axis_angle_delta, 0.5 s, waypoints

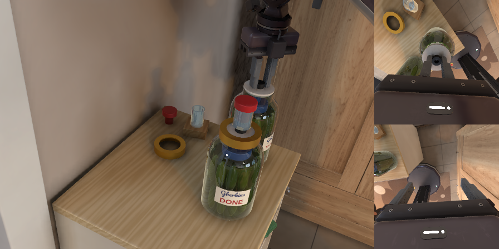R 391 -220 336, 1 -1 -100, 0 -100 1, 110. L 419 78 210, 0 0 -100, -68 -74 0, 21. Base. Camera 194 825 609, 39 -72 -57, -85 -52 8

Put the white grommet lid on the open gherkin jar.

right position: 0.0 0.0 0.0; rotation: -0.97 0.23 -0.07 0.1
left position: 0.0 0.1 -0.3; rotation: 0.72 -0.55 -0.41 0.2; gripper: 3.4
base: 0.0 0.0 0.0
